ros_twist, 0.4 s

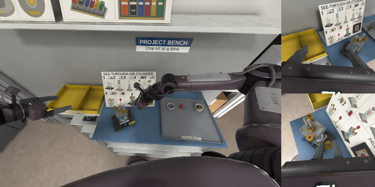R 480 -37 196, 33 52 -79, 84 -54 0, 23. L 477 331 309, 61 -54 -57, -66 -75 0, 110. Base. Camera 131 -13 704, 64 -12 -76, -19 -98 0

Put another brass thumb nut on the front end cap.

right_twist: {linear: {x: 0.049, y: 0.143, z: -0.005}, angular: {x: 0.00, y: 0.00, z: 0.62}}
right_gripper: {position: 0.000}
left_twist: {linear: {x: 0.000, y: 0.001, z: 0.000}, angular: {x: 0.00, y: 0.00, z: 0.00}}
left_gripper: {position: 0.110}
cmd_vel: {linear: {x: 0.000, y: 0.000}, angular: {z: 0.000}}
